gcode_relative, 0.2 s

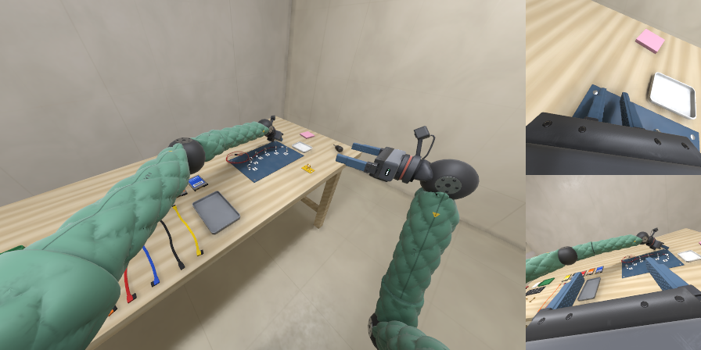R 583 -242 309, 66 74 -8, 73 -67 -12, 110. L 1173 -88 45, 63 -44 -65, -57 -82 0, 26. Camera 150 -1 575, 78 1 -63, 1 -100 0

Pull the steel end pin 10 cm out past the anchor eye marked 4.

T1 G91 G1 X0.3 Y0.1 Z-0.2
T2 G91 G1 X-9.6 Y3.3 Z31.7 A0.0 B-0.4 C0.5 S65.7
